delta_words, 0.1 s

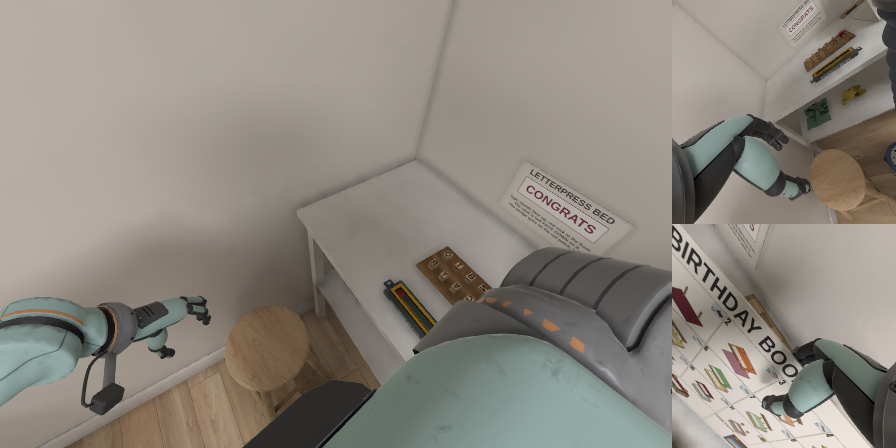R 629 489 67, -29 92 -25, 69 39 61, 39, tips 13 14 104, 18 66 105, 3 66 105. L -239 490 182, 0 100 0, -56 0 -83, 53, tips 13 -7 104, 18 -72 106, 3 -72 105. Base. Head -40 49. Camera 1523, 1 76 65, 100 -1 0

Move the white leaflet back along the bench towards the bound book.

R right 1 up 1 open 3t500497500i500502500m500502500 L right 0 open 1t500500500i500500500m500500500 B500500500 E500500
